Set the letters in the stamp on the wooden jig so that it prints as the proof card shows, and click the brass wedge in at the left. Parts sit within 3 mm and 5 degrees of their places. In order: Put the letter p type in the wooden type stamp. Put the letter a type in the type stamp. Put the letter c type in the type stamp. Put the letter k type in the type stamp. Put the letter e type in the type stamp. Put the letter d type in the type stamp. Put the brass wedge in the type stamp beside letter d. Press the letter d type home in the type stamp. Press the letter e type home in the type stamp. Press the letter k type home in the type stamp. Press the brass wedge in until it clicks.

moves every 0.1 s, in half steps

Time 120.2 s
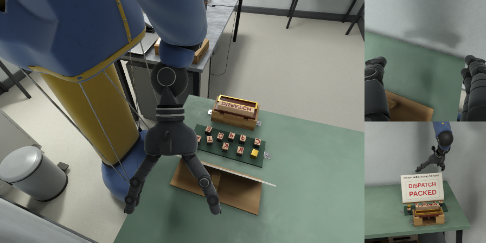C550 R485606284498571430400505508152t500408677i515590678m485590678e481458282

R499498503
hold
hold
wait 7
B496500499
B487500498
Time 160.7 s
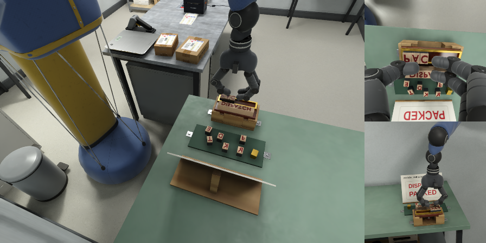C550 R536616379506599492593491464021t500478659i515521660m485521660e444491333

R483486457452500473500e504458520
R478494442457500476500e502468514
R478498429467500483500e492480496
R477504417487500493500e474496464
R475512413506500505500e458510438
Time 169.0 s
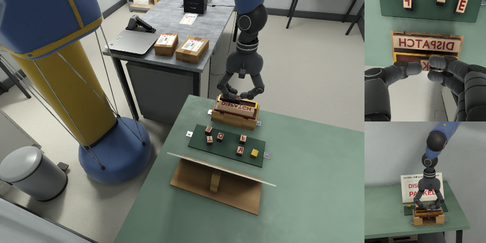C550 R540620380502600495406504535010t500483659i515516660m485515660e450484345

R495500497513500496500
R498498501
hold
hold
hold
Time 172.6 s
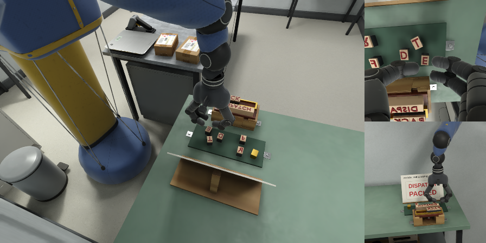C550 R513629357500600500412500548020t500478659i515521660m485520660e428486315

R499508503
R499512503
R499516504
R499516504
R501514502
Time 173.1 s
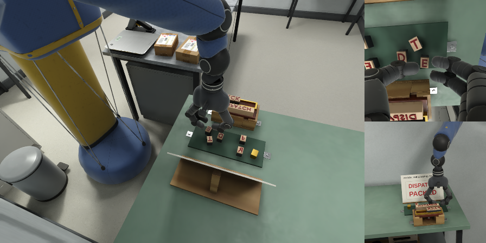C550 R513633358500600500412500548020t500478659i515521660m485520660e429489315

R501512502
R499510503
R499506503
hold
hold
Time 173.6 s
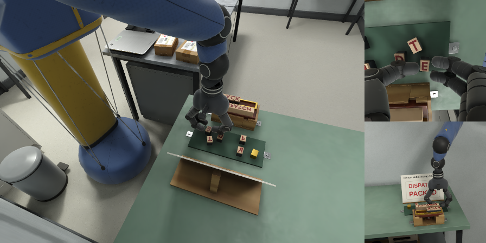C550 R513635357500600500412500548020t500478659i515521660m485520660e430491315

hold
Rt500505500i500495500m500495500
hold
Rt500505500i500495500
Rt500503500i500495500m500495500
Rt500498500i500495500m500500501
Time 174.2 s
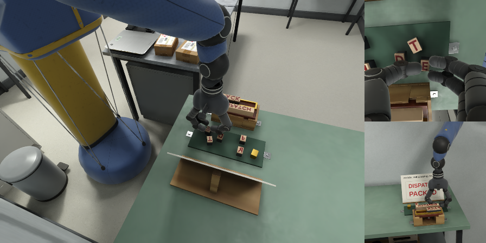C550 R513635357500600500412500548011t500482659i515515660m485515660e430491315

Rt500500499i500499499m500499499
Rt500503497i500498498m500498498
Rt500507496i500497497m500496497
R501492502
R501482504t500507497i500495498m500495498
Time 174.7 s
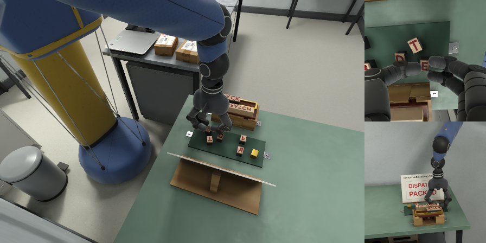C550 R513635357500600500412500548011t500482658i515515660m485515660e430491315

R502460506494506494500e494474500
R502436508486516483500e484456495
R506422513482528470500e476450489
R509418516476540457500e479452494
R517426520481554452500e493466504
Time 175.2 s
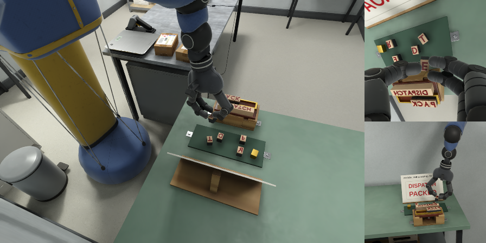C550 R515617359524596483430529565011t500482659i515515660m485515660e425479314

R524444524492568452500
R530470524506574458500
R532488523519578467500
R532498522528576475500e518542505
R532498522528576477500e519538509
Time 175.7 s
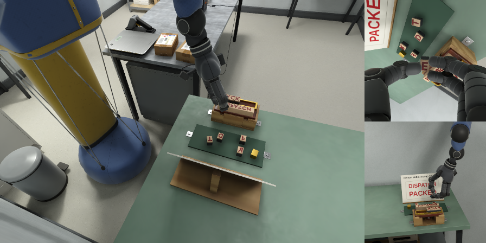C550 R524611364536589473499529596011t500482659i515515660m485515660e428483316

R530498524528576477500e519542509
R533498525530576476500e519548509
R532498523530576476500e517546507
R532498522528576477500e518544511
R532498523530576474500e519542513
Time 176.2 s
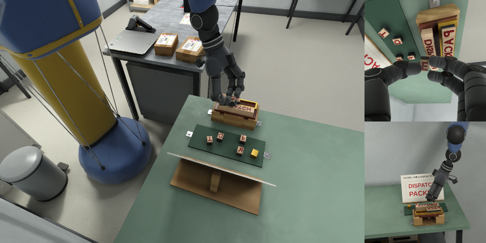C550 R533611370536589473566497575011t500482659i515515660m485515660e434493319

R532498523530574474500
R532498522530574476500e521522521
R532498522531576478500e523504528
R532496523529576487500e532494542
R532496522531574499500e536498550
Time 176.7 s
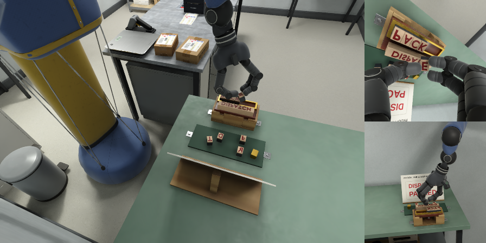C550 R541612375532591474595470511011t500482659i515515660m485515660e440497326

R531498518531566513500e541498558
R527504513529558527500e550486579
R521510508523544533500e554482594
R515516508518530530500e552494593
R508520506511516522500e538514568
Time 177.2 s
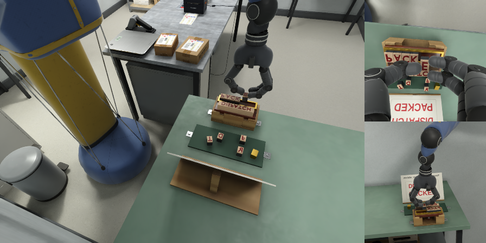C550 R546615378499599487594496466011t500482659i515515660m485515660e452493346

R503514503505506511500e523518539
R498508501501502504500
hold
hold
R499498503
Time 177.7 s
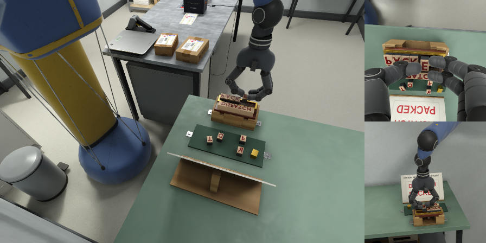C550 R546617378496599488593500464011t500482659i515515660m485515660e454495350

hold
R499500503498500501500
R497500503494500502500
R497502505490500503500
R498502507488500502500
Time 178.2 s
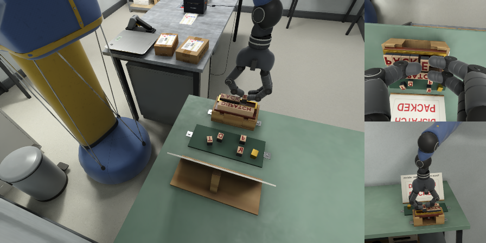C550 R546618378495599484593499464011t500482659i515515660m485515660e455495353

R498504507488500502500
R497504505490500503500
R498504507
R500502506496500501500
R499500503502500499500
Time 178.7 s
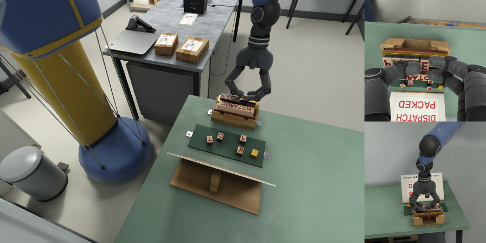C550 R546619379493597478593499464011t500482659i515515660m485515660e458496359

R496500501511500496500
R493502498517500493500
R492502496520500492500
R494500495520500492500
R495500497517500493500
